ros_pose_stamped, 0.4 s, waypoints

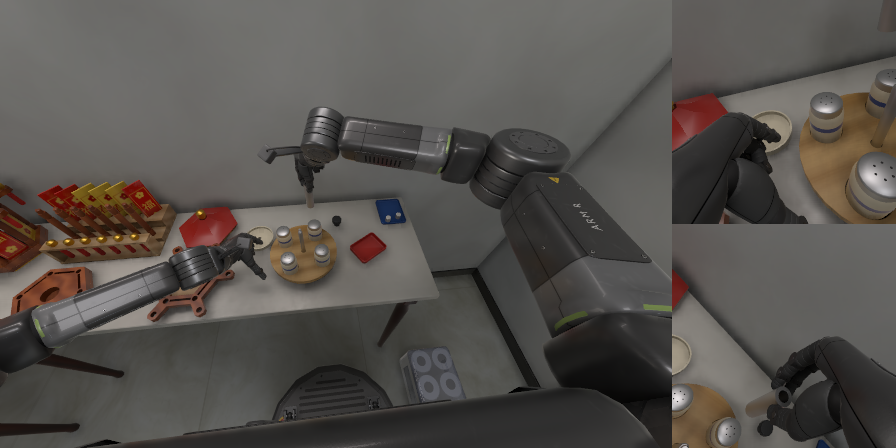R 555 19 231, 0 0 -100, 97 26 0, 14, tips 16 33 125, 24 62 126, 7 61 125, -10 42 56, -22 41 51. L 450 169 64, 7 -42 -91, -99 -16 0, 71, tips 15 13 123, 15 -103 124, 6 -44 75, -10 -40 66, -22 -39 60. Base. Head -6 50. Camera 73 -6 654, 63 -6 -78, -10 -99 0
right_pose: {position: {x: 0.5552, y: 0.0188, z: 0.2313}, orientation: {x: -0.607, y: -0.794, z: 0.000, w: 0.001}}
right_gripper: {position: 0.0136}
right_thumb: {thumb_x: 0.0155, thumb_y: 0.0325, thumb_z: 0.1246}
right_index: {index_x: 0.0237, index_y: 0.0615, index_z: 0.1255}
right_middle: {middle_x: 0.0066, middle_y: 0.0608, middle_z: 0.1251}
right_ring: {ring_x: -0.0104, ring_y: 0.0423, ring_z: 0.0558}
right_little: {little_x: -0.0219, little_y: 0.0415, little_z: 0.0510}
left_pose: {position: {x: 0.4504, y: 0.1691, z: 0.0637}, orientation: {x: 0.745, y: -0.631, z: 0.165, w: 0.140}}
left_gripper: {position: 0.0711}
left_thumb: {thumb_x: 0.0150, thumb_y: 0.0125, thumb_z: 0.1229}
left_index: {index_x: 0.0149, index_y: -0.1033, index_z: 0.1245}
left_middle: {middle_x: 0.0065, middle_y: -0.0439, middle_z: 0.0745}
left_ring: {ring_x: -0.0101, ring_y: -0.0401, ring_z: 0.0661}
left_little: {little_x: -0.0216, little_y: -0.0387, little_z: 0.0599}
base: {forward: 0.0000, left: 0.0000, turn_left: 0.000}
head: {pan: -0.100, tilt: 0.876}

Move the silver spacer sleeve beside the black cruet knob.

right_pose: {position: {x: 0.6027, y: 0.0004, z: 0.1495}, orientation: {x: -0.607, y: -0.794, z: -0.002, w: -0.001}}
right_gripper: {position: 0.0005}
right_thumb: {thumb_x: 0.0155, thumb_y: 0.0475, thumb_z: 0.1196}
right_index: {index_x: 0.0228, index_y: 0.0535, index_z: 0.1226}
right_middle: {middle_x: 0.0063, middle_y: 0.0542, middle_z: 0.1224}
right_ring: {ring_x: -0.0106, ring_y: 0.0426, ring_z: 0.0556}
right_little: {little_x: -0.0214, little_y: 0.0414, little_z: 0.0509}
left_pose: {position: {x: 0.4502, y: 0.1695, z: 0.0627}, orientation: {x: 0.744, y: -0.632, z: 0.165, w: 0.140}}
left_gripper: {position: 0.0715}
left_thumb: {thumb_x: 0.0150, thumb_y: 0.0128, thumb_z: 0.1229}
left_index: {index_x: 0.0148, index_y: -0.1054, index_z: 0.1243}
left_middle: {middle_x: 0.0065, middle_y: -0.0439, middle_z: 0.0746}
left_little: {little_x: -0.0213, little_y: -0.0387, little_z: 0.0600}
head: {pan: -0.099, tilt: 0.874}
